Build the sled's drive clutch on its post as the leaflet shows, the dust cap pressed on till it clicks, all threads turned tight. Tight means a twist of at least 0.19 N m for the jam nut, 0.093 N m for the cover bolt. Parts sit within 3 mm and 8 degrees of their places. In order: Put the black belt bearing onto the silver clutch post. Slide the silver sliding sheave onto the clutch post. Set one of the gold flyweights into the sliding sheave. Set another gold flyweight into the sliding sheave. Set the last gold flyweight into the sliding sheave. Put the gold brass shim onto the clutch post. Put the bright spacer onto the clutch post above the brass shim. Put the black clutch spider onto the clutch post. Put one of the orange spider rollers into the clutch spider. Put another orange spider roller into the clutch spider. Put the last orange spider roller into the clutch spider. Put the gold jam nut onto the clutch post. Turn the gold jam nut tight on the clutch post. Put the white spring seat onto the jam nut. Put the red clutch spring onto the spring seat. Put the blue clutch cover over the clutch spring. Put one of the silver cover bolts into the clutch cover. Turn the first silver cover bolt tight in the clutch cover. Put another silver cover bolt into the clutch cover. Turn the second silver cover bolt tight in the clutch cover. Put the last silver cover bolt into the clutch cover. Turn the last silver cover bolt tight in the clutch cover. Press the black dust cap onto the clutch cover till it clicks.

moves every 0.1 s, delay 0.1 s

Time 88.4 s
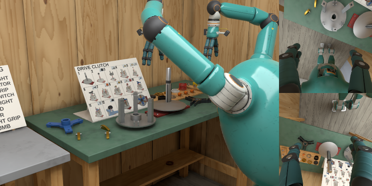C515 R592572687499600500450500413126t500425646i512574647m488574647e664532697 L517567632500600499549500587126t500575645i512426647m488426647e515529560

hold
R500497500e499501503 L500497500
R501491500e498499508 L501491500e495501502
R501484500500500501500e499492508 L502483499500500501500e493498504
R501478499e500483504 L501477499e496492504
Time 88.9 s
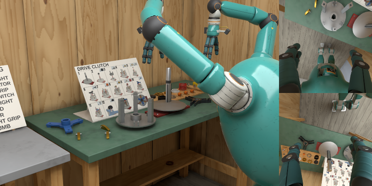C515 R592568687498600500450499413126t500425646i512574647m488574647e663531699 L517563631499600500549501587126t500575645i512426647m488426647e514528561

R502473499501500500500e501477499 L501472499e500487504
R501473499501500500500e502475496 L501472499501500500500e502484503
R501477499e503475495 L501477500e503483501
R501480500500500501500e505475495 L501479500500500501500e504483501
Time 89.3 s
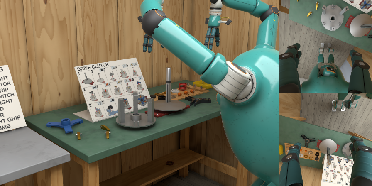C515 R593556687498600501450500413126t500425646i512574647m488574647e664520697 L518551631499600501549500587126t500575645i512426647m488426647e515521562

R501478500e506472493 L501478500e506481501
R501479499e505470491 L501479500e507480499
R500480499e505469489 L501480500e509480499
R500480500e505469488 L500481500e510482500
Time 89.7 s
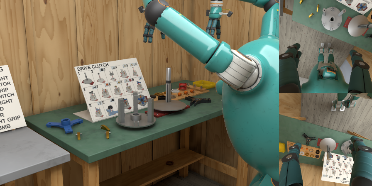C515 R593547687497600501450500413126t500425646i512574647m488574647e666507694 L518541631498600500549501587126t500575645i512426647m488426647e518512563

R500481500e504469487 L499482500e511484500
R499486501e502469486 L498486501e512487501
R497493502499500499500e499471486 L497495502499500499500e513491502
R496500503499500499500e496484494 L496504502499500498500e506499503
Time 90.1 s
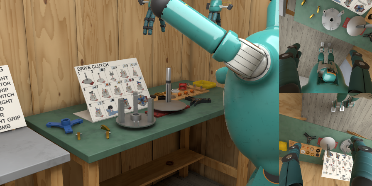C515 R592540687498600501450500413126t500425646i512574647m488574647e667494687 L518535631499600500549501587126t500575645i512426647m488426647e524506563

R497504502e496497501 L496507502e499505503
Re497504504
R500497500
R502497499500500500500
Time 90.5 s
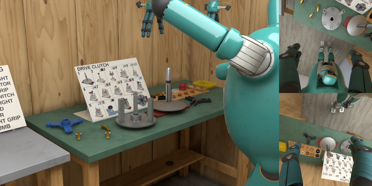C515 R591542688499600500451500413126t500425646i512574647m488574647e666493687 L516537632500600499549501587126t500575645i512426647m488426647e524508564

hold
hold
R500498501500501501500
R502497502500502501500
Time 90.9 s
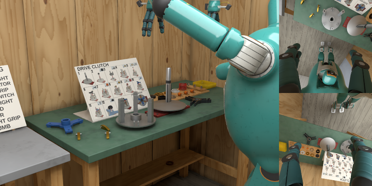C515 R591541688499600500450499413126t500425646i512574647m488574647e666493687 L517537632500600499549500587126t500575645i512426647m488426647e524508564

R505496502500502501500
R506496503500503502500e508502500
R506496504499504502500e510502499
R507495505499504503500e510503500
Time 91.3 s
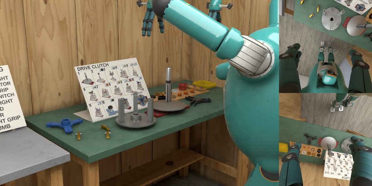C515 R594540689497600499446498416126t500425646i512574647m488574647e669494688 L517537632500600499549500587126t500575645i512426647m488426647e524508564

R508494506499505503500e512505501
R509494506498505503500e512505501
R509494505497505503500e513507502
R510494505497506504500e514508502
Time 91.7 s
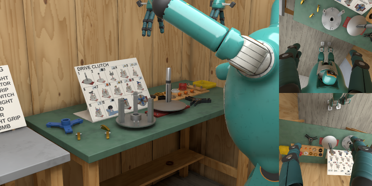C515 R597537691492600496440492420126t500425646i512574647m488574647e675497688 L517537632500600499549500587126t500575645i512426647m488426647e524508564

R511495506497506504500e514509503
R511495506496506504500e514510504
R510496505496506504500e513511504
R509498505495506504500e512512505
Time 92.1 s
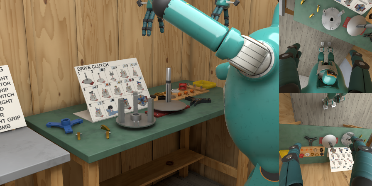C515 R602535694484598492434483427126t500425646i512574647m488574647e681501690 L517537632500600500549500587126t500575645i512426647m488426647e524508564

R508499504494505503500e511514507
R508498503494504503500e510514507
R507500502494504503500
R505500500493504503500
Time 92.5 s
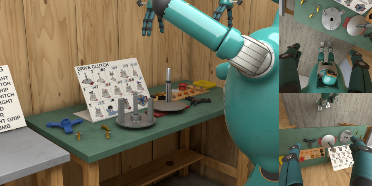C515 R605535695478596484430473434126t500425646i512574647m488574647e686508694 L517537632500600499549500587126t500575645i512426647m488426647e524508564

R503501499493503503500e504516509
R501501498493502502500e501518512
R500502497493501502500e498516512
R498501496494500501500e497514511
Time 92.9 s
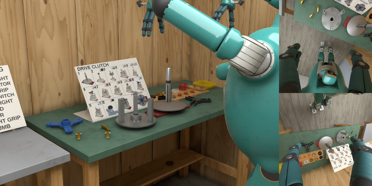C515 R606535694474593474429463440126t500425646i512574647m488574647e687515698 L517537632500600499549500587126t500575645i512426647m488426647e524508564

R497501494494499500500e493513512
R495501493494499500500e491512512
R494499491495498500500e490510511
R494499490495497499500
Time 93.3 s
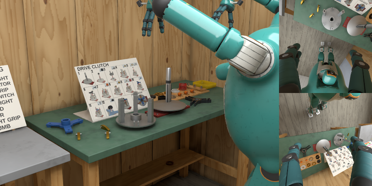C515 R604535691474590466430458442126t500425646i512574647m488574647e683520703 L517537632500600500549500587126t500575645i512426647m488426647e524508564

R493499489496497498500
R493498489497497497500
R492498489498497497500e484500507
R489500488499496497500e484496506
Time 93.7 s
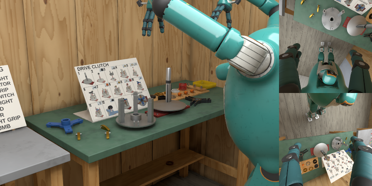C515 R601535686479589460431458441126t500425646i512574647m488574647e677522707 L517537632500600499549501587126t500575645i512426647m488426647e524508564

R486502486501495497500e479494506
R482507487503495496500e476494506
R477511488505495496500e473492505
R474513489507495497500e471489503
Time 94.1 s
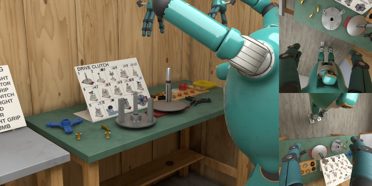C515 R593538681487592463434464434126t500425646i512574647m488574647e666519709 L517537632500600499549501587126t500575645i512426647m488426647e524508564

R474517489509494497500e471487500
R474519490510494497500e472487498
R475520491510494498500e472487499
R477520492510494498500e474488498
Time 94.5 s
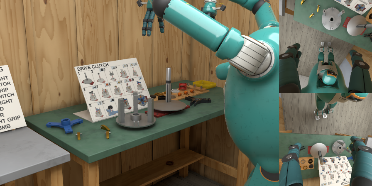C515 R582546676495597475439477424126t500425646i512574647m488574647e653513709 L517537632500600499549501587126t500575645i512426647m488426647e524507564

R480519494510494498500e476486495
R483517495510494499500e481488495
R486514496509494500500e483489494
R489513497508495500500e484491494
